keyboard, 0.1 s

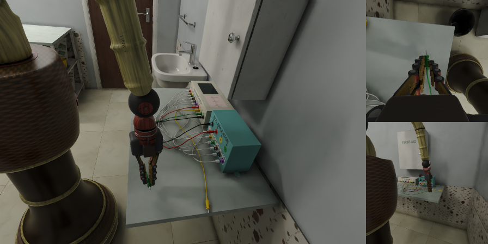R -58 536 385, 6 99 -13, -94 1 -34, 11. Base. Camera 604, 7 60 80, 99 -11 0

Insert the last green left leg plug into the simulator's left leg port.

> d17 r19 w10 q7 x10
